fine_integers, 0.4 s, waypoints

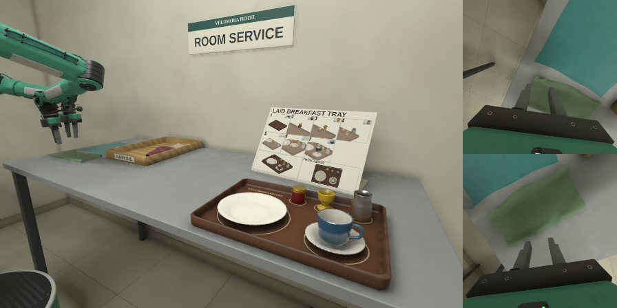R 450 45 94, 8 -1 -100, -25 -97 -1, 36. L 572 153 94, -3 -1 -100, 31 -95 0, 36. Base. Camera -118 -1288 335, 83 49 -25, 51 -86 0
45050,4498,9435,-31135,3893,-1277,3578,57168,15306,9389,30994,4943,-512,3587,0,0,0

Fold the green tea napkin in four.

44304,10719,9157,-31260,164,-2302,3578,56898,15220,9231,31248,2339,-760,3668,-11,34,-1
